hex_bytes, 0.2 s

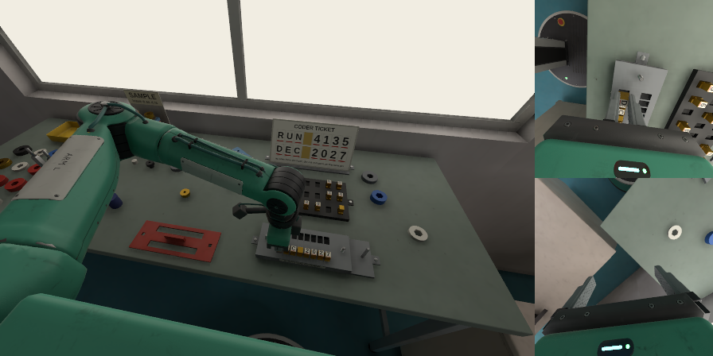R 601 337 197, 0 100 -1, -70 1 71, 110. L 30 511 260, 0 100 0, 18 0 98, 15. Base. Camera 568, 0 72 70, 100 0 0

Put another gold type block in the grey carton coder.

80080080080080080000080F8078267FC7E7800EAE800800800
